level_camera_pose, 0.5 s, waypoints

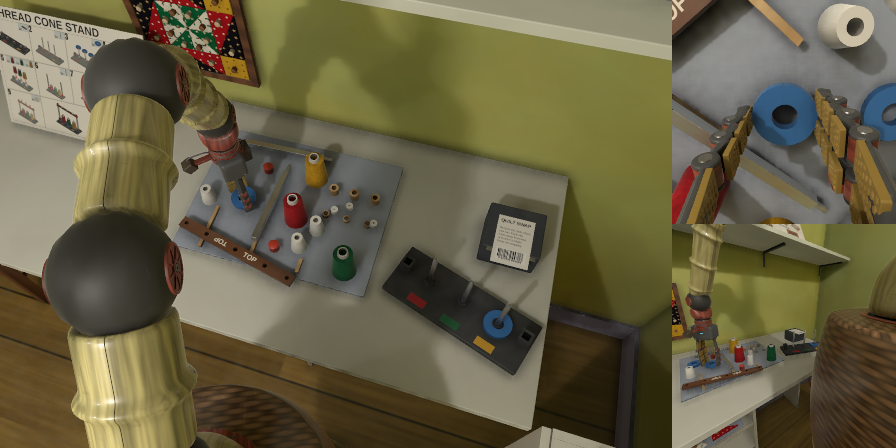R -265 1060 675, 0 100 1, -44 0 90, 55. Base. Camera 1931, -4 87 49, 100 4 0
R434765419500600501456500590055 B500500500

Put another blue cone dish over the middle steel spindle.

R442747406500600500456500590046
